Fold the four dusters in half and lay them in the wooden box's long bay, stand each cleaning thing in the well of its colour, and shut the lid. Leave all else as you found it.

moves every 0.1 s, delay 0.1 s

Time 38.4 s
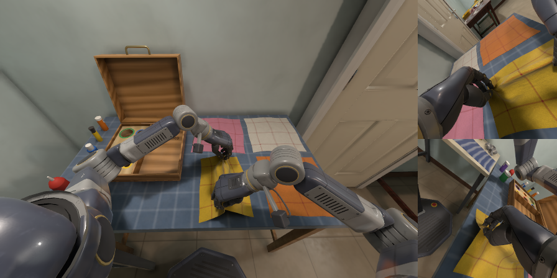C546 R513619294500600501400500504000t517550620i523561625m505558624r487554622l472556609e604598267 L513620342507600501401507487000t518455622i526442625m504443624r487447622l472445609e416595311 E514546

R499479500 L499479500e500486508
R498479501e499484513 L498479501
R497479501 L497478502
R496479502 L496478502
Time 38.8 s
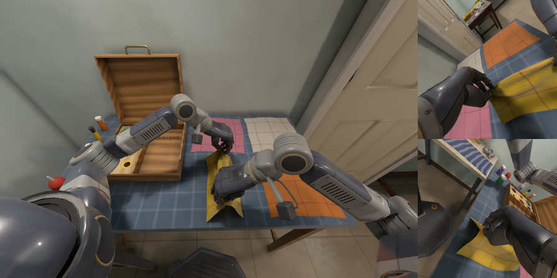C546 R512610294500600500400500504000t517550620i523561625m505558624r487554622l472556609e604592272 L512610342507600501401507487000t518455622i526442625m504443624r487447622l472445609e416589314 E514546

R495479503 L494479503
R494480504 L493480504
R494481505 L492481505
R493483505 L492482505
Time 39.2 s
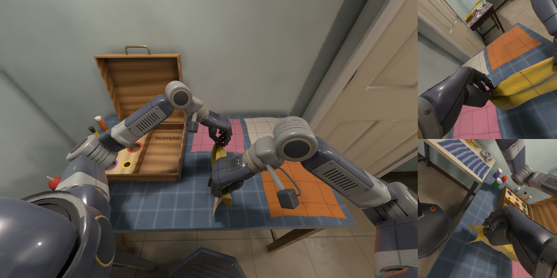C546 R510600296500600500400500504000t517550620i523561625m505558624r487554622l472556609e601584279 L509600345507600501401507487000t518455622i526442625m504443624r487447622l472445609e416584316 E514546

R492485505 L491484505
R492486506 L491486505
R490487507 L489488507e496490501
R488488507 L488488508
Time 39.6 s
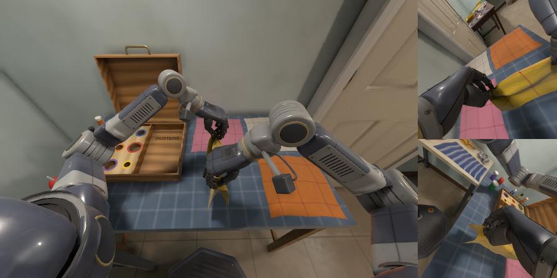C546 R506594299499600500400500504000t517550620i523561625m505558624r487554622l472556609e598581283 L506595347507600501401507487000t518455622i526442625m504443624r487447622l472445609e415581316 E514546

R487489509e488485512 L486488509
R486490510 L485489510
R485492510 L485491510
R485493509 L485493510
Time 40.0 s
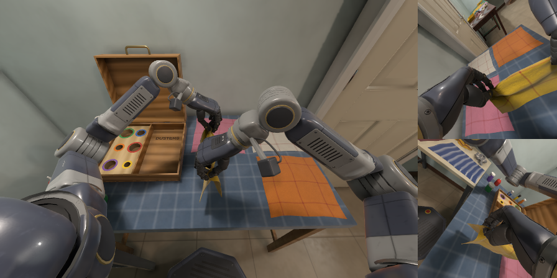C546 R500589304500600500400500504000t517550620i523561625m505558624r487554622l472556609e592574290 L498590352507600501401507487000t518455622i526442625m504443624r487447622l472445609e412578316 E514546

R488494507 L488495508
R492496505 L492496505
R496498502 L496498502
R499499500
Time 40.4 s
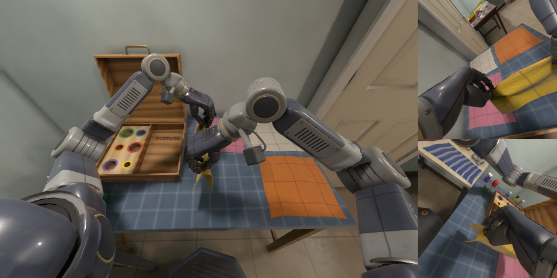C546 R496588307500600500400500504000t517550620i523561625m505558624r487554622l472556609e588572292 L495588355507600501401507487000t518455622i526442625m504443624r487447622l472445609e411577315 E514546

hold
hold
hold
hold
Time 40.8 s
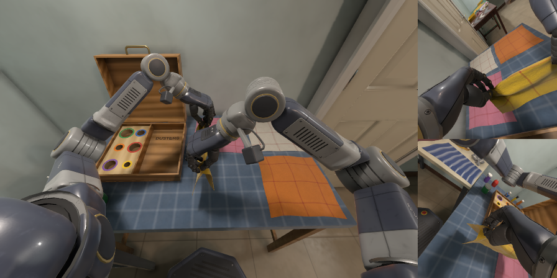C546 R495588307500600500400500504000t517550620i523561625m505558624r487554622l472556609e588572292 L494588355507600501401507487000t518455622i526442625m504443624r487447622l472445609e411577315 E514546

L501499498
hold
hold
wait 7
R500500502 L500500502
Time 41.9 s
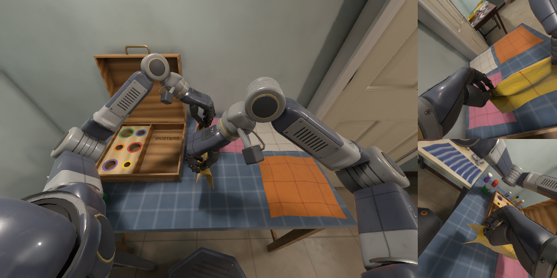C546 R495588307500600500400500504000t517550620i523561625m505558624r487554622l472556609e588572292 L494588355507600501401507487000t518455622i526442625m504443624r487447622l472445609e411577315 E514546

R498500505 L498500506500501501500
R497501509 L496500509
R496501512 L495501512
R495502513 L494501513500500501500
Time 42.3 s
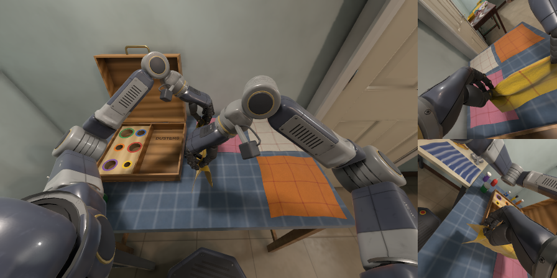C546 R494588311500600500400500504000t517550620i523561625m505558624r487554622l472556609e586572293 L493589359506600501401506488000t518455622i526442625m504443624r487447622l472445609e412576316 E514546

R494502513501499499500 L494501514500501502500
R494502512 L493501514
R494502512 L493502513e502493503
R495503512 L493503512500500502500e503494503
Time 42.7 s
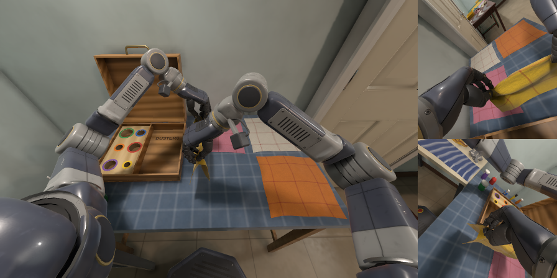C546 R491589317501600500400501503000t517550620i523561625m505558624r487554622l472556609e582572295 L490590366504600500401504489000t518455622i526442625m504443624r487447622l472445609e414574317 E514546

R495503512 L492502512500501502500e504496503
R495503511 L493502511
R495503510 L493503510501501501500
R494503510 L492503510501500502500
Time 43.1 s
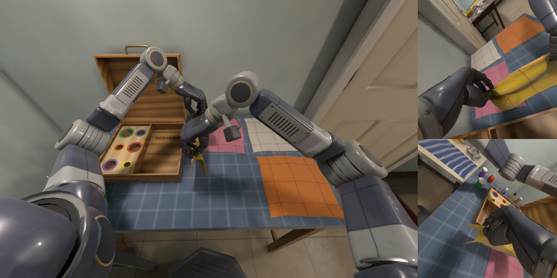C546 R489591323501600500400501503000t517550620i523561625m505558624r487554622l472556609e579571297 L486591371502600500401502490000t518455622i526442625m504443624r487447622l472445609e415573318 E514546

R494504510 L492503509500500502500
R495504509500499500500e494499502 L492503508
R495504509e494498502 L492503508500501501500
R493503508e491498503 L491504508
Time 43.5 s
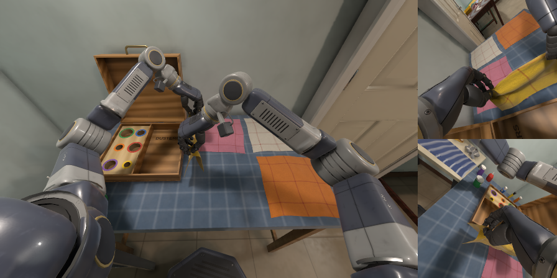C546 R487593327501600500400501503000t517550620i523561625m505558624r487554622l472556609e576571297 L483593375501600500400500490000t518455622i526442625m504443624r487447622l472445609e416572319 E514546

R491504507 L490504507
R489505506 L488505506
R487505505 L487505505
R486505504 L487505504
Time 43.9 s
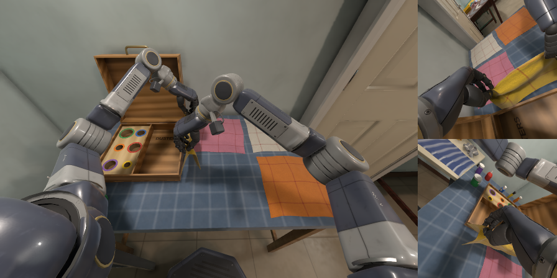C546 R481595331501600500400501502000t517550620i523561625m505558624r487554622l472556609e570571299 L477596379500600500400500491000t518455622i526442625m504443624r487447622l472445609e415573319 E514546

R485506503 L486506503
R485507502 L486506502
R486507501 L486506502
R486507500 L487507501
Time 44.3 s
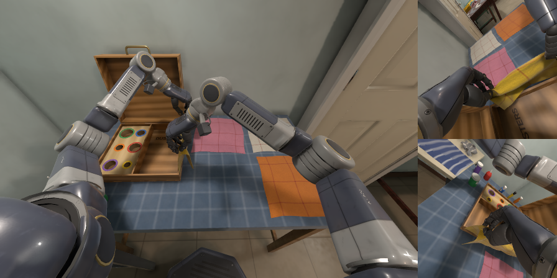C546 R475599333501600500400501502000t517550620i523561625m505558624r487554622l472556609e564572300 L470599381500600500400500491000t518455622i526442625m504443624r487447622l472445609e414574317 E514546

R487507500 L488507500
R488507500 L488507499e495501497
R489508499e492500501 L488508499e494501496
R489508498 L488508499
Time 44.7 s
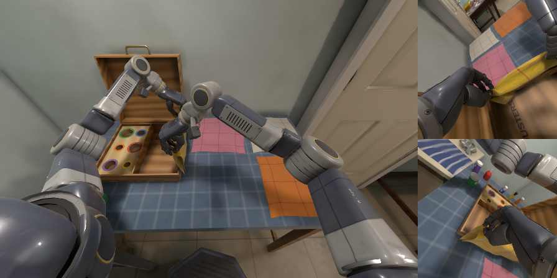C546 R469602333501600500400501502000t517550620i523561625m505558624r487554622l472556609e560572301 L465602382500600500400500491000t518455622i526442625m504443624r487447622l472445609e411575315 E514546

R489509498 L489509498
R488510498 L489509498
R488510497 L488510497
R489509497 L488510497
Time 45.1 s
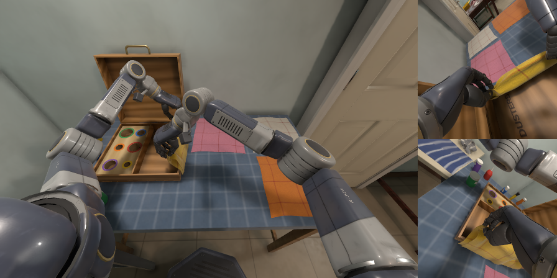C546 R463606333501600500400501502000t517550620i523561625m505558624r487554622l472556609e556574301 L460607381500600500400500491000t518455622i526442625m504443624r487447622l472445609e409577313 E514546

R489509497 L488509498
R488509498 L489509498
R488509498 L489509498
R488509498 L488508498
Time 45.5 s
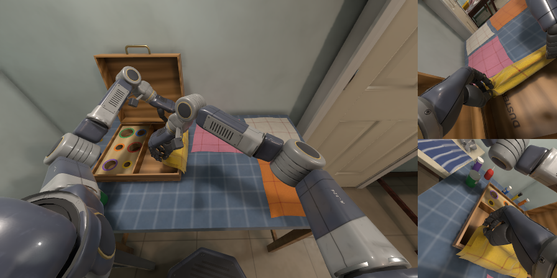C546 R459610332501600500400501502000t517550620i523561625m505558624r487554622l472556609e552575301 L455611381500600500400500491000t518455622i526442625m504443624r487447622l472445609e408579312 E514546

R488508498 L488508498
R488508498 L488508498
R488508498 L488508498
R488508498 L488508498
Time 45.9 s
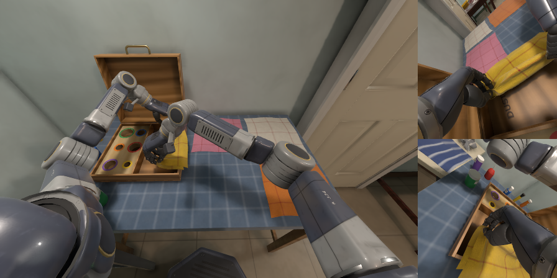C546 R453614332501600500400501502000t517550620i523561625m505558624r487554622l472556609e547576300 L449615381500600500400500491000t518455622i526442625m504443624r487447622l472445609e406581310 E514546

R488508498 L488507498
R488507498e488499498 L487507498
R487506498e488497498 L487506498
R488505498 L488506498
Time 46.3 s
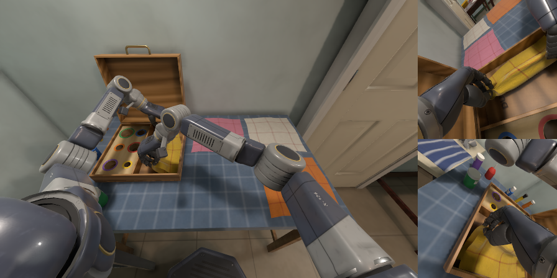C546 R447619332501600500400501502000t517550620i523561625m505558624r487554622l472556609e541577299 L443619380500600500400500491000t518455622i526442625m504443624r487447622l472445609e405583308 E514546

R489505498 L489505498
R491504498 L491503498
R494503498 L494502498
R497501498
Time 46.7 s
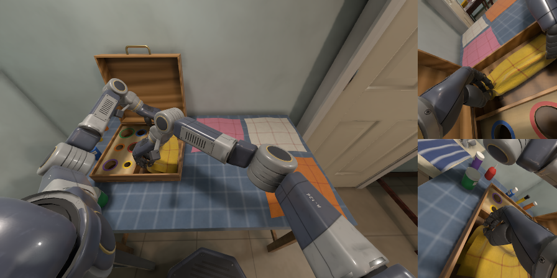C546 R442621332501600500400501502000t517550620i523561625m505558624r487554622l472556609e537577298 L438621380500600500400500491000t518455622i526442625m504443624r487447622l472445609e404584307 E514546

L500499499
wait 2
Rt502522487m500491496 Lt502472484i494520492
Rt501513493i497484494m500495497r500502500l500502500 Lt500481490i494515494m501505498r500497500l500497500
Rt499494501i497495498m500502499r500507500l500507500 Lt498500499i495504498m501497500r500492500l500493500
Rt498481505i498502500m500507501r500508500 Lt497515503i496495500m500492502r500489500l500492500
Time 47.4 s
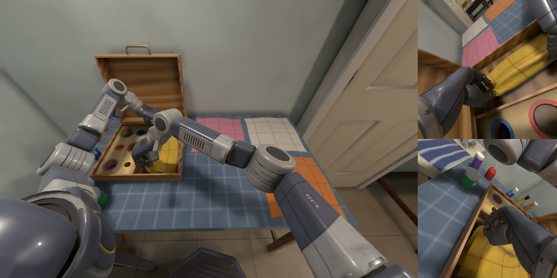C546 R442621332501600500400501502000t517550620i523562625m504557625r487555622l472557609e536577298 L438621380500600500400500491000t518455622i525442625m504443624r487446622l472444609e404584307 E514546

Rt498478505i499503500m500508501r500508500l500508500 Lt498518503i498494500m500492501r500491500l500493500
Rt499481504i500505501r500505500 Lt499517503i499493501l500494500
Rt500493501m500502500 Lt500507501i500497500m500498500
Rt500499500i500501500 Lt500501500
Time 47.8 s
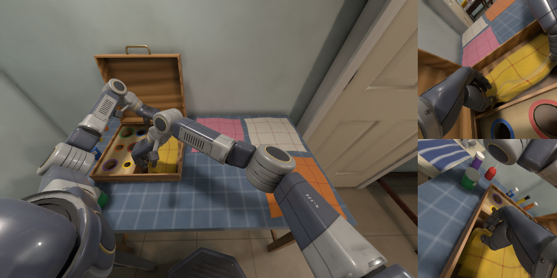C546 R442621332501600500400501502022t515528625i521565625m504565625r487565622l472566609e536577298 L438621380500600500400500491022t515472625i521435626m504435625r487435622l472434609e404584307 E514546

Lt500498500
Rl501501500
Rt500501500
hold
Rt500499500i500501500r500501500l500501500 Lt500501500i500499500m500499500r500499500l500499500
R500497499t500499500 L499497498
R499494499t500498500i500502500m500502500r500503500l500502500 L497494498t500502500i500498500m500498500r500497500l500497500e498494501
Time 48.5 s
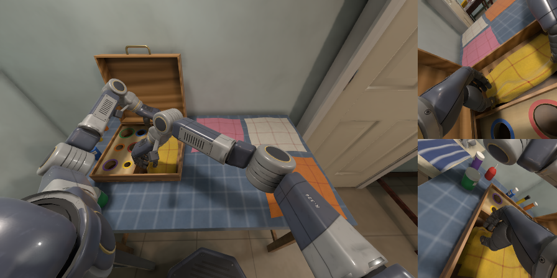C546 R442621332501600500400501502022t515529624i521565625m504565625r487565622l473568609e536577298 L438621380500600500400500491021t515471625i521435625m504435625r487435622l472433609e404584307 E514546

R498490498r500502500l500502500 L496491499i500498500
R498488498t500496500i500504500m500504500r500504500l500504500 L496488499t500504500i500496500m500497500r500496500l500496500
R500484498 L498483498m500497500
R501480498t500496500i500503500m500503500r500503500l500503500 L500479498t500503500i500497500m500497500r500497500l500497500
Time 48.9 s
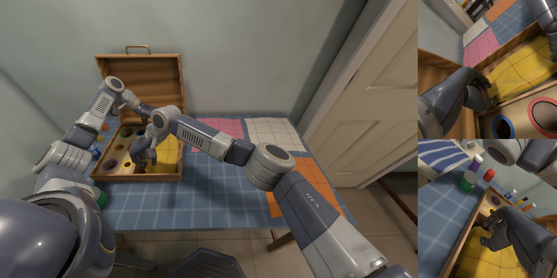C546 R441617332501600500400501502026t515526624i521568625m504568625r487568622l473570609e535575299 L436618380500600500400500491026t515474625i521432625m504432625r487432622l472430609e403581307 E514546

R501476497t500496500i500503500m500504500r500503500l500504500 L501476497t500504500i500496500m500496500r500497500l500496500
R501474495i500503500r500503500 L501474495r500497500
R503474493t500496500i500504500m500504500r500504500l500504500 L502474493t500505500i500496500m500496500r500496500l500496500
R505477492i500503500l500503500e505488503 L504476493i500497500m500497500e497489500
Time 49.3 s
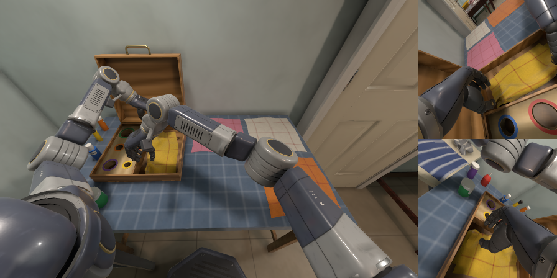C546 R441608331501600500400501502036t515522624i521572625m504572625r487572622l473575609e535571299 L436608379500600500400500491035t514478625i521428625m504428625r487428622l472425609e402577308 E514546

R504486495r500502500 L504486494
R502495498
hold
hold
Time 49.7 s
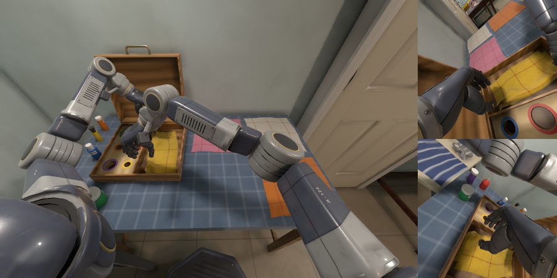C546 R442601329501600500400501503041t515519624i521575625m504575625r487575622l473578609e537567300 L437601377500600500400500491041t514481625i521425625m504425625r487425622l472423609e401574307 E514546

R509498496t500499500i500501500m500501500r500501500l500501500 L510498497t501501500i500499500m500499500r500499500l500499500
R518497493t500497500i500503500m500503500r500503500l500502500 L520496494t501502500i500498500m500498500r500497500l500497500
R528496490500501501500l500502500 L531494490m500498500
R535495488t501496500i500503500m500503500r500503500l500503500 L538494488t500503500i500497500m500497500r500497500l500497500e504505502
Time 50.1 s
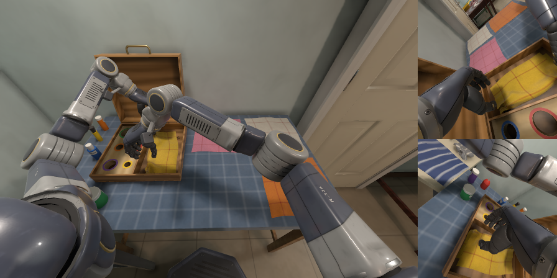C546 R447601327501600500400501503044t514517624i521577625m504577625r487577622l472579609e545569301 L443601376500600500400500491044t515483625i521424625m504424625r487423622l472421609e402576307 E514546

R539495486m500502500r500502500 L543494488t500503500e505503503
R542495485t500497500i500503500m500503500r500503500l500503500 L546495487t500503500i500497500m500497500r500497500l500497500e508503506
R543497486499501500500t500498500 L547496487e511505508
R544499487t500498500m500502500r500502500l500502500e542507493 L548498487t500502500i500498500m500498500e513505509
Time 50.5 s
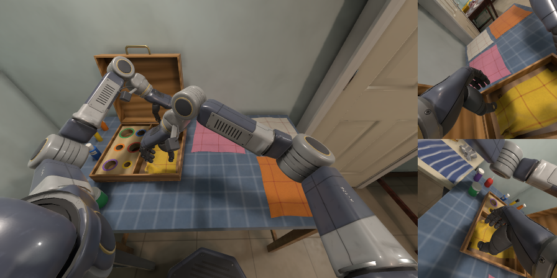C546 R462599323500600501400500503050t515514624i521579625m504579625r487580622l472582609e558571301 L459599372500600500400500491049t515485625i521421625m504421625r487421622l472418610e403577309 E514546

R545500487500501500500e542507490 L548499487500500499500e514504510
R546500487i500501500m500501500r500501500l500501500e541509487 L548500487t500502500i500498500m500499500r500499500l501499500e516502511
R546501487t500499500l500501500e539511484 L549501487i500499500m500499500e517501512
R547501487t500499500i500502500m500501500r500501500l500501500e539511481 L549501488i500499500m500499500r500498500l500499500
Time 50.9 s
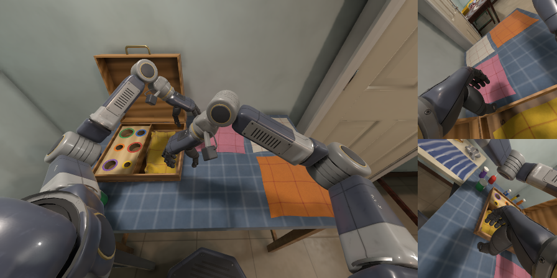C546 R484599316499600501400499505054t515513624i521581625m504581625r487582622l472584609e581577295 L483599366500600500400500491054t515487625i521419625m504419625r487419622l472416609e411579314 E514546

R547502487499501500500e538512478 L549501488l500499500
R548502488t500499500m500501500r500502500l500501500e536512475 L549501488t500501500i500499500m500499500l500499500
R548503488t500499500m500501500r500501500e535512472 L549503488
R548503489500501500500t500498500i500501500m500502500r500501500l500501500e533512469 L549503488t500502500i500498500m500498500r500499500l500499500
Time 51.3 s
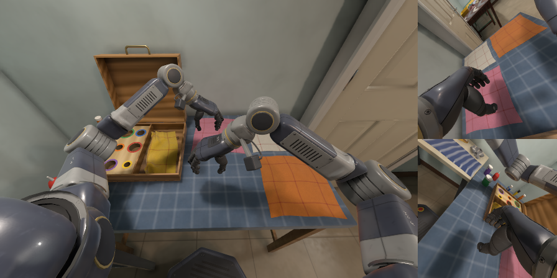C546 R504600311499600500400499506056t515512624i521582625m504582625r487583622l472585609e597582283 L504600361500600500400500491055t515488625i521418625m504418625r487417622l473415609e421578321 E514546

R548504489m500501500e530513466 L549503488500501499500i500499500
R547504489i500501500m500501500r500501500l500501500e527513465 L548504489i500499500r500498500l500499500
R547505489m500501500e524512464 L548505489
R546506489500501500500t500499500i500501500r500502500l500501500e520512463 L547505489501500499500t500501500i500499500m500499500l500499500
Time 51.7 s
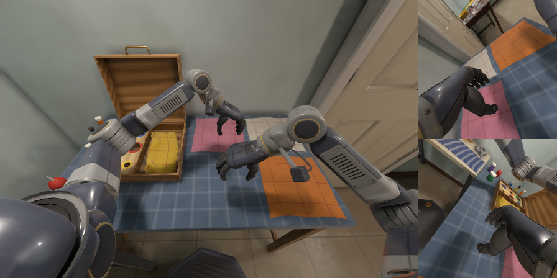C546 R523602307498600500400498507058t515510624i521583625m504583625r487583622l472586609e607586272 L523602357501600499400501492058t515490625i521417625m504416625r487416622l472414609e431577324 E514546

R545506490m500501500e517511463 L546505489
R545506490t500498500i500502500m500501500l501501500e513510464 L545506490t500502500i500498500m500499500r500499500l500499500
R544507490t500499500e510509465 L545507490
R542507490499501499500t500499500m500501500r500501500e508508467 L544507490m500499500l500499500
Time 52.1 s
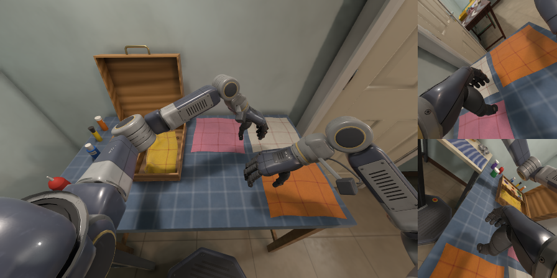C546 R543604303498600501400498508060t515509625i521584625m504584625r487585622l472587609e615592254 L543604352501600500400501492060t515491625i521416625m504416625r487415622l472413609e447575327 E514546

R541509490e506508469 L542508490
R540511491500501500500e503508470 L541510491500501499500
R538517491e502508470 L540517491
R537523491e504501469 L538523491
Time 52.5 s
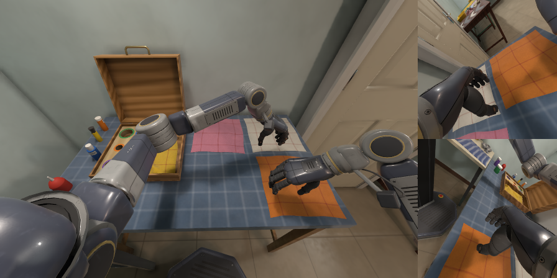C546 R561609298497600500401497510062t515509625i521585625m504585625r487586622l473588609e617596239 L563609348501600500400501492062t515492625i521415625m504415625r487414622l472412609e463574327 E514546

R534526492500501499500e502500471 L535527492501501499500
R530526494e498505477 L531526494
R523522495e496507485 L523523495
R516516496 L516517496
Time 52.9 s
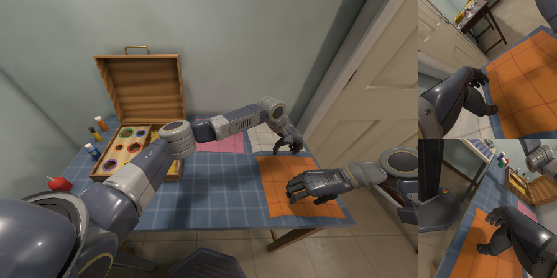C546 R577620295497600501401497511062t515508625i521585625m504585625r487586622l473588609e617598227 L579620345502600500400502494062t515492625i521415625m504415625r487414622l472412609e478576322 E514546

R508508497 L508508498
hold
R498499500500500500500
R498499500
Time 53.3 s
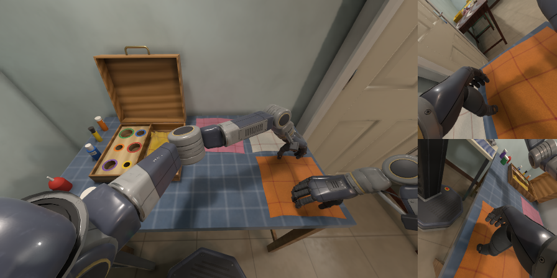C546 R582625294498600500401498511062t515508625i521585625m504585625r487586622l473588609e616600224 L583625344502600500400502494062t515492625i521415625m504415625r487414622l472412609e483578319 E514546

hold
hold
hold
R498499500 L497498499
hold
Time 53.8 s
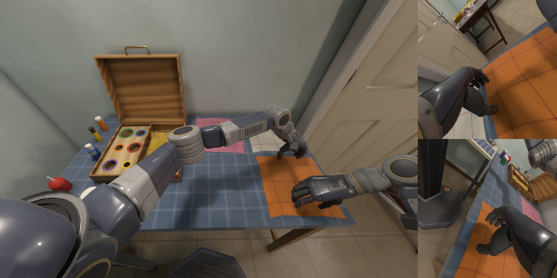C546 R581625294497600500401497511062t515508625i521585625m504585625r487586622l473588609e616600224 L583625344502600500400502494062t515492625i521415625m504415625r487414622l472412609e483578319 E514546

hold
hold
R499502499 L499502499
R498504499500501500500 L499505499
R498505499 L499506499
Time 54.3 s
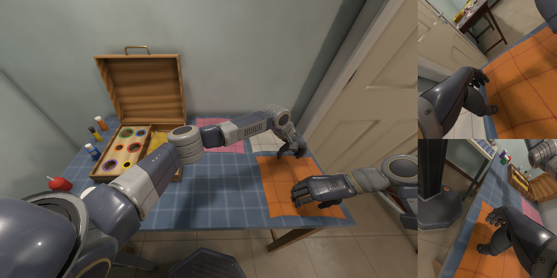C546 R581625294497600500401497511062t515508625i521585625m504585625r487586622l473588609e615600224 L583625344502600500400502494062t515492625i521415625m504415625r487414622l472412609e483578319 E514546

R499506499 L499506499
R499506499 L499506499500500499500
R499505499 L499505499
L498502499
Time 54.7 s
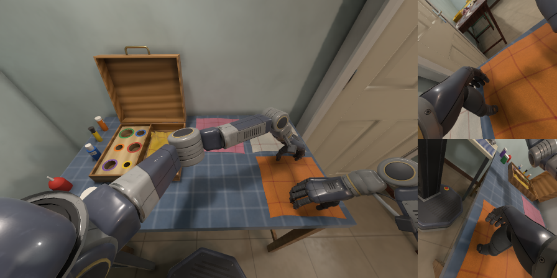C546 R581628294497600500401497511062t515508625i521585625m504585625r487586622l473588609e614602223 L583628344503600500400503494062t515492625i521415625m504415625r487414622l472412609e482580319 E514546

hold
hold
R499500500 L499500499
R499501500 L499501499
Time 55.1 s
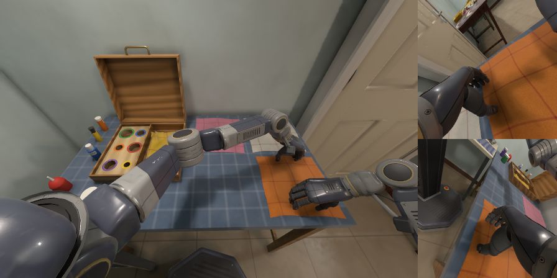C546 R581629294497600500401497512062t515508625i521585625m504585625r487586622l473588609e614602223 L583629344503600500400503494062t515492625i521415625m504415625r487414622l472412609e482580319 E514546

R498503499 L499502499
R498503499 L499502499
R499503499 L499503499
R500504500
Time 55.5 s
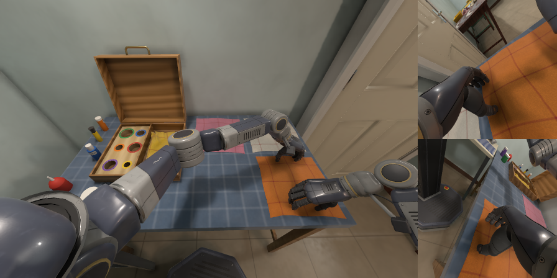C546 R581630294498600500401498512063t514508624i521585625m504585625r487586622l473588609e614603223 L583629344503600500400503494062t514492625i521415625m504415625r487414622l472412609e483581319 E514546

R500505500
R500504500
Rt501501500r500497500l500497500 Lt501498500i500502500m500502500r501502500l500503500
R500503500t501507500i500497500m500498500r500494500l500494500 L498504500t501494500i500504500r501506500l500507500
